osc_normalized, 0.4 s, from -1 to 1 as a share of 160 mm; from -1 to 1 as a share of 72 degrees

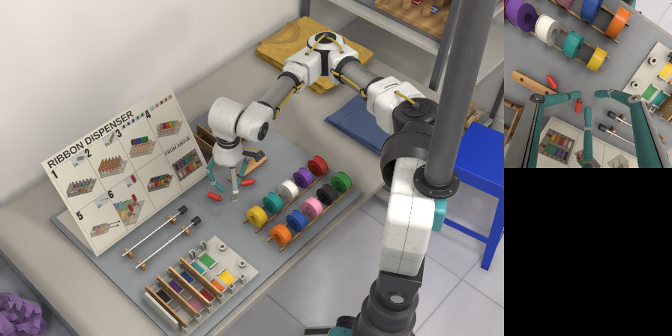R 482 -170 105, 1 -3 -100, 48 87 -2, 30, tips 0 -21 199, 19 11 200, -19 11 199. Base. Camera 121 876 1449, 18 -64 -75, -96 -27 0

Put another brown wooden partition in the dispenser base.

[0.068, -0.591, 0.008, 0.005, 0.001, 0.000, 0.65, 0.000, 0.000, 0.000, 0.000, 0.000, 0.000, 0.000, 0.000, 0.000, 0.000, 0.000, 0.000]
